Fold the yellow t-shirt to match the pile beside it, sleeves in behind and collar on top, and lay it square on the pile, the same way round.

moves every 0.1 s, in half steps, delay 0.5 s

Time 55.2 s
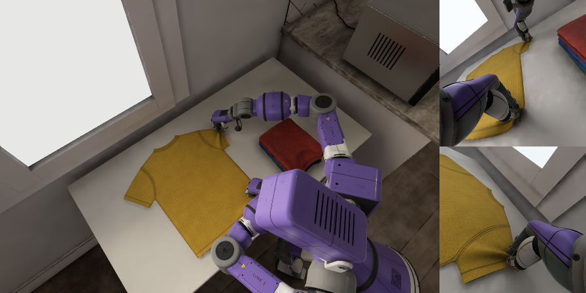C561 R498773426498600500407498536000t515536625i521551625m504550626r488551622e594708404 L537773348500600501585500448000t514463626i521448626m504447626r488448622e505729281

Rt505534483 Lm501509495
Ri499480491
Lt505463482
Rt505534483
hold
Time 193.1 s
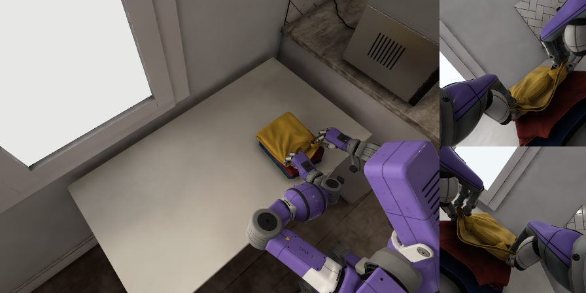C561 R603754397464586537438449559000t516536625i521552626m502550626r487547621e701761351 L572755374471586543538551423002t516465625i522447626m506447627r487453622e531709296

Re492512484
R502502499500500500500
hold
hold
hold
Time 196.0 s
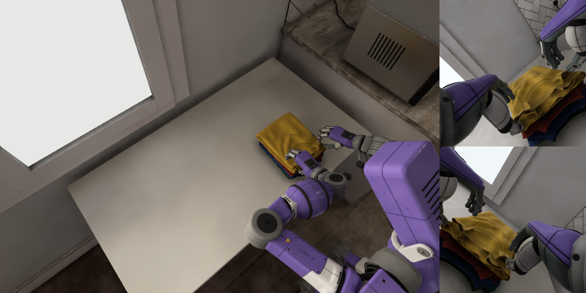C561 R606748393475594524432466565026t515529623i521568624m504571625r487569622e696755361 L575748369483594529543534417052t515487624i521420625m504419625r487419622e530703295

R495478507487500491500 L495480507488502488500
R495482507489500492500e481472525 L494482505489500492500
R497488504493500495500 L497488504493500495500
hold
hold
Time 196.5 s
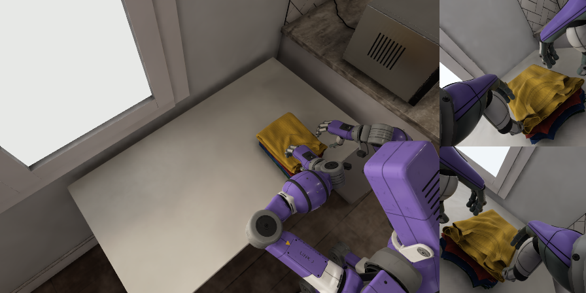C561 R606742393486598510429483568052t515513624i521580625m504580625r487581622e689746371 L575743370493598516545518412052t515487624i521420625m504419625r487419622e529699293

hold
R499502498t500495500i500505500m500505500r500505500e507496501 L502502499t500506500i500494500m500494500r500494500
R498506496t500489500i500511500m500511500r500511500e512490501 L504506498t500511500i500489500m500489500r500488500
R499510494m500510500e516490501 L506510499t500510500m500490500
R498512492t500493500e515494499 L508512498
R498514492 L508514498
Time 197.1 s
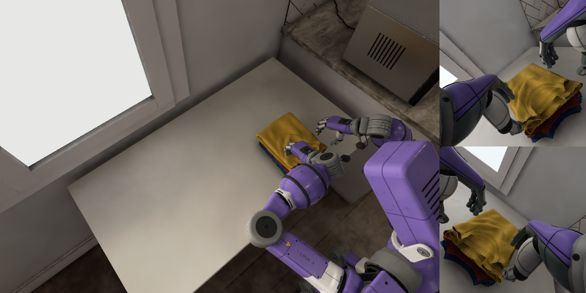C561 R605740394490599505428489569052t515513624i521580625m504580625r487581622e686742375 L574740371498599511545511412052t515487624i521420625m504419625r487419622e529698293

R498514492 L508516498
R500518491 L510518497
R500518491 L509518496
R499518494 L505516497e501504502
R500518496 L504518498e501502502
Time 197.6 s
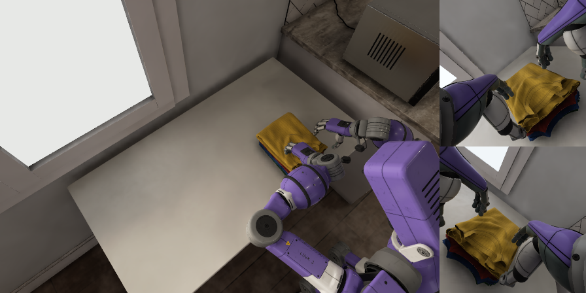C561 R605742392489599505428489569075t515502624i521591625m504591625r487592622e690740375 L576743370498599511545511412074t515498624i521409625m504408625r487408622e530699294

R501516497 L504518498
R501518497 L504518498
R501518497 L502516499
R501518497 L502518499
R502516499 L501518497
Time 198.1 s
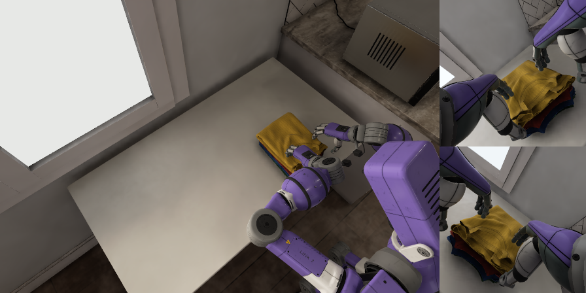C561 R605747390490599505428489569075t515501624i521591625m504591625r487592622e691742373 L578747370498599511545511412074t515498624i521409625m504408625r487408622e530701295

R502514499 L499516498
R502512499 L500512500
R500510500 L500508500
L500504500
hold
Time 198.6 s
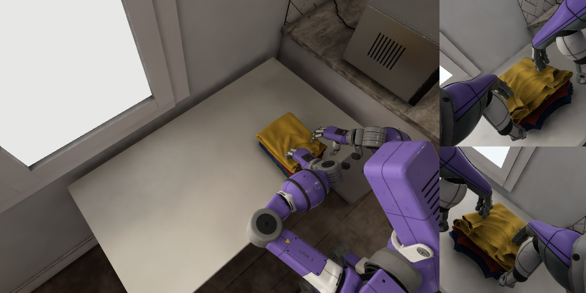C561 R605752390489599505428489569075t515501624i521591625m504591625r487592622e694744371 L578752369498599511545511412074t515498624i521409625m504408625r487408622e530704295

hold
hold
R500502500 L500502500
hold
R500504500 L500504500
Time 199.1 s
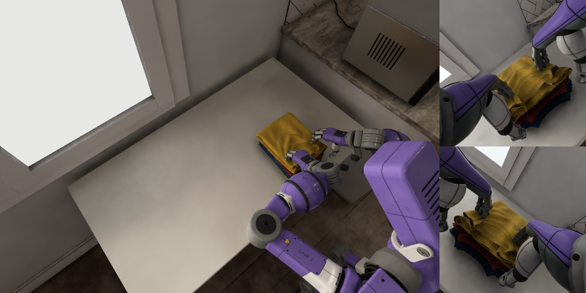C561 R605754390490599505428489569075t515501624i521591625m504591625r487592622e695744370 L578754369498599511545511412074t515498624i521409625m504408625r487408622e530705295

R501506497 L500506500
R501506497 L502506499
R502504499 L502504499
R502502499 L501502497
R501502497 L501502497
R503502496 L503502496
R504502496 L504502496
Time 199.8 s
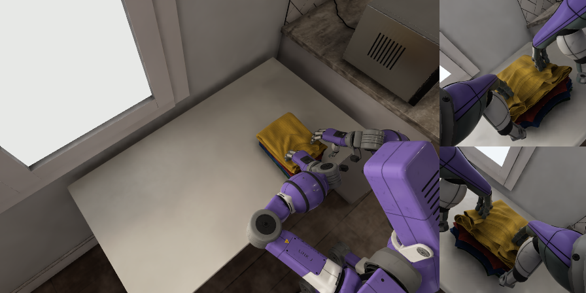C561 R605755389489599505428489569075t515501624i521591625m504591625r487592622e695745370 L578755369498599511545511412074t515498624i521409625m504408625r487408622e530706295

R504500496 L504500494
R504500496 L504500494
R504500496 L504500496
R503500496
L502500499
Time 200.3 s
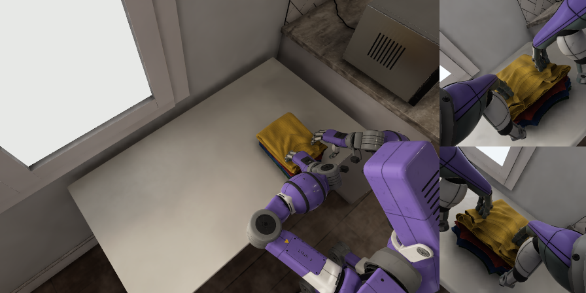C561 R606756389489599505428489569075t515501624i521591625m504592625r487592622e696745370 L579756368498599511545511412075t515498624i521409625m504408625r487407622e530706295

hold
hold
hold
R502500499
L501502497
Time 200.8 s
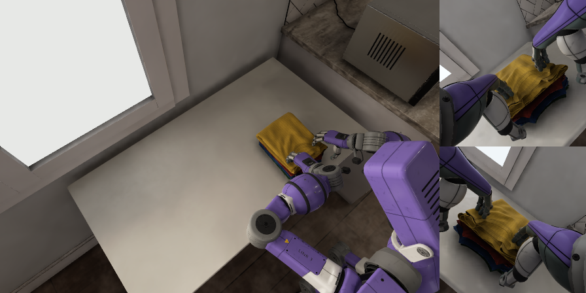C561 R607756388490599505428489569075t515501624i521591625m504592625r487592622e697745369 L580756367498599511545511412075t515498624i521409625m504408625r487407622e530706295

R503502496 L503502496
R502504495 L504504496
R504502496 L504502496
R504500496 L504502494
R504500496 L504500494
R502502495 L503500496
R504502494 L503500496
R504500494 L504500496
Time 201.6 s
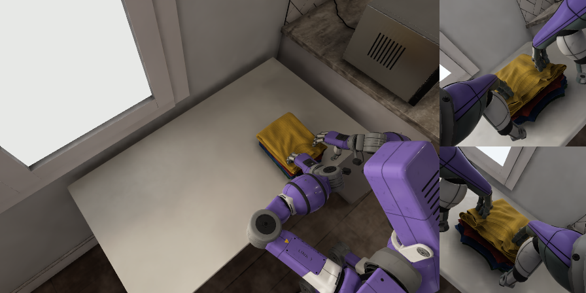C561 R608756387490599505428489569075t515501624i521591625m504592625r487592622e698744369 L581756366498599511545511412075t515498624i521409625m504408625r487407622e531707296

R503500496 L504500496
R502500499
R502500499 Le500492500
Re498506496
hold
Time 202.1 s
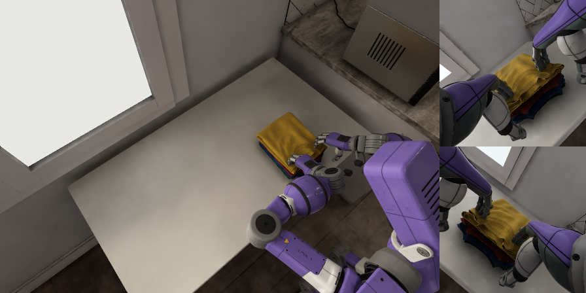C561 R609756385489599505428489569075t515501624i521591625m504592625r487592622e699744368 L582756365498599511545511412075t515498624i521409625m504408625r487407622e531707296

hold
L501500497
L503500496
L503500496
R501500497 L503500496
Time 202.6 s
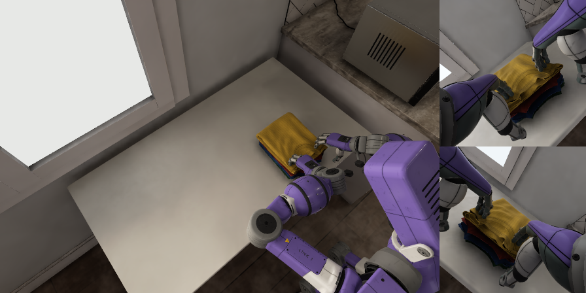C561 R609756385489599505428489569075t515501624i521591625m504592625r487592622e699745368 L582756365498599511545511412075t515498624i521409625m504408625r487407622e531706296

L504500496
R502500499 L504500496
L503500496
L501500497
L501500497
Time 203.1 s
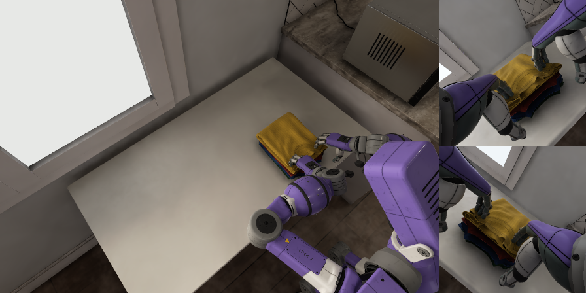C561 R609756385489599505428489569075t515501624i521591625m504592625r487592622e699745368 L582756364498599511545511412075t515498624i521409625m504408625r487407622e531706296

hold
hold
hold
R501496497t500496500i500505500m500505500r500505500 L502496499t500505500i500495500m500495500r500495500
R503490496t500490500i500511500m500511500r500511500 L501490497t500511500i500489500m500490500r500490500
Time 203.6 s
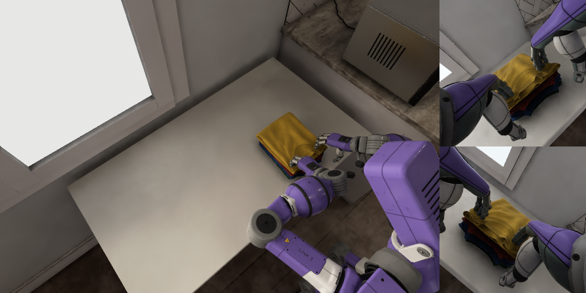C561 R609756385489599505428489569075t515501624i521591625m504592625r487592622e700745368 L583756363498599511545511412075t515498624i521409625m504408625r487407622e531706296

R503482496t501487499i500510500m500513500r500513500 L503482496t500513499i500490500m500487500r501490500
R503476496m500509500 L504476496i500494499r500492499
R504470496i500504499 L504470496i500496499r500495499
R504466496t500499500 L503464496
R503464496 L501464497r500499500e503474501
R502464499 L499464498e502472499
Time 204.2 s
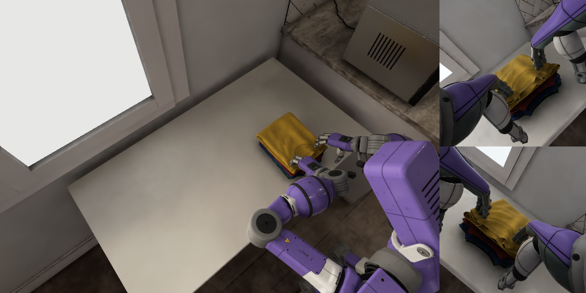C561 R610754384489599505428489569096t515491624i521602625m504602626r487603622e699744368 L584754363498599511545511412096t515509624i521398625m504398626r487398622e531705296

R501464502 L497464499
R503464505 L496466497
R504464504 L494466496
R507466505 L492464497
R506464508 L490464498
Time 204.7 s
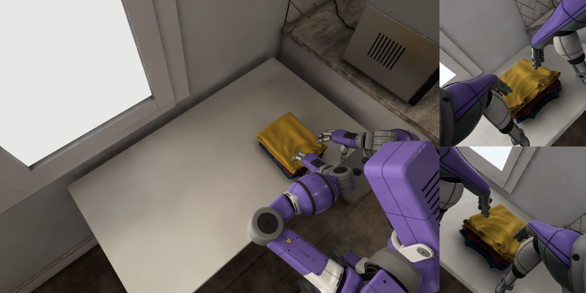C561 R611745383489599505428489569096t515487623i521606624m504606626r487606622e697740372 L584745362498599511545511412096t515512623i521395624m504394625r487393621e531700296

R507464510e507464514 L490464498
R509464509 L487464497
R510464511 L485464496
R509464513e504470509 L483466497e494478483
R509466513e515462508 L481466498
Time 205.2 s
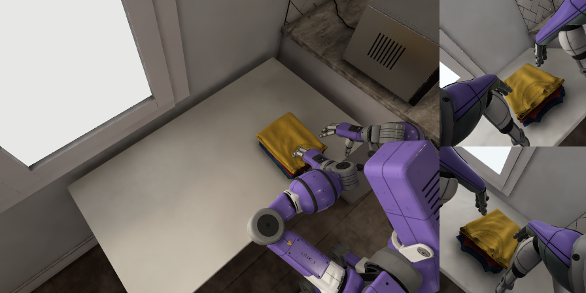C561 R612735385490599505428489569096t515488623i521606624m504606626r487606622e694735376 L582735361498599512545511412096t515512623i521395624m504394625r487393621e530695294

R511470513e513470505 L483468497
R508476512 L486476498
R505482511 L487480502
R504488507 L491488500
R502492504 L496494500
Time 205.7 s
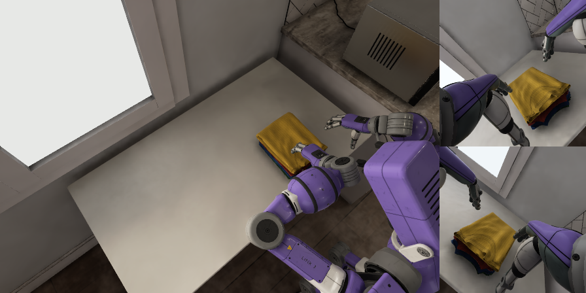C561 R614726388490599505428489569096t515488623i521606624m504606626r487606622e696726379 L578726360498599512545511412096t515512623i521395624m504394625r487393621e528690290

hold
hold
hold
hold
hold
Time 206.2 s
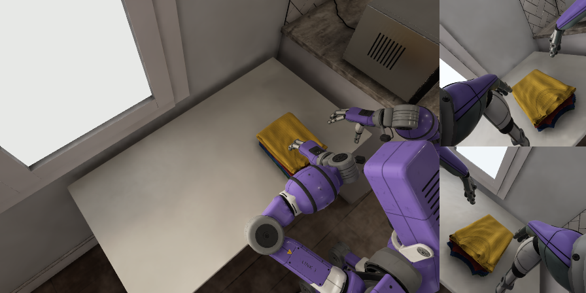C561 R616721390489599505428489569096t515488623i521606624m504606626r487606622e696723379 L576721360498599511545511412096t515512623i521395624m504394625r487393621e527688288

hold
hold
hold
hold
hold
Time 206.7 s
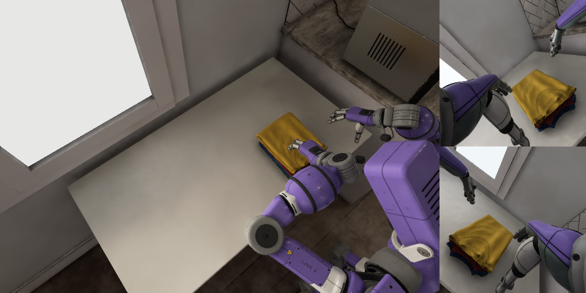C561 R616721390490599505428489569096t515488623i521606624m504606626r487606622e696723379 L575721360498599511545511412096t515512623i521395624m504394625r487393621e527688288

hold
hold
hold
hold
hold
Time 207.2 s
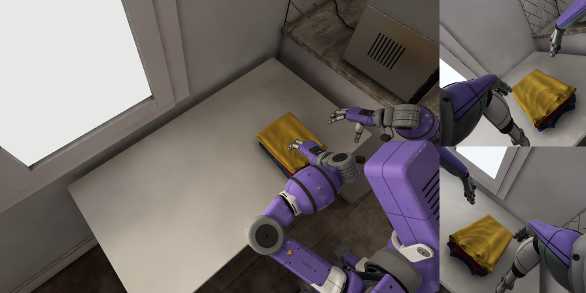C561 R616721390490599505428489569096t515488623i521606624m504606626r487606622e696723379 L575721360498599511545511412096t515512623i521395624m504394625r487393621e527688288

done
